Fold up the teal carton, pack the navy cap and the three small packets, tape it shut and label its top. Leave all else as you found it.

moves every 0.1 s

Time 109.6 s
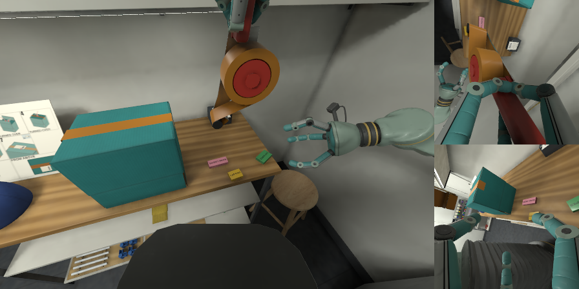C546 R556581328413542525540591488099t500442647i550529647m451529647e645559254 L509509327509576564414473544013t500512641i507506636m486484646e439477282 E500545

Lt504479486 B529442505
Lt504479486 B530441505
Lt504479485 B529442504
Lt504479485 B527445504
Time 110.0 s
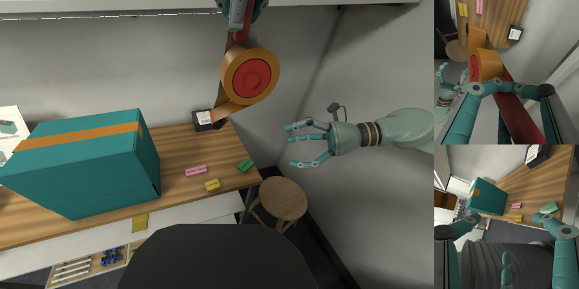C546 R556581328413542525540591488099t500442647i550529647m451529647e641559252 L509509326509576564414473544013t500512641i507506636m486484646e434477280 E500545

Lt504479486 B525450504
Lt504479486 B522457504
Lt504479486 B518465503
Lt504479486 B513474502
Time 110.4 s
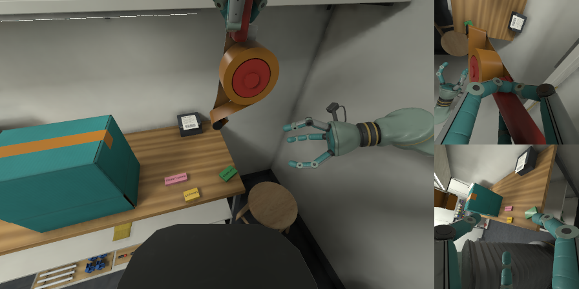C546 R555581328413542525540591488099t500442647i550529647m451529647e640559251 L508509326509576564414473544013t500512641i507506636m485484646e432477279 E500545

Lt504479486 B508484502
Lt504479486
Lt504479486
Lt504479486
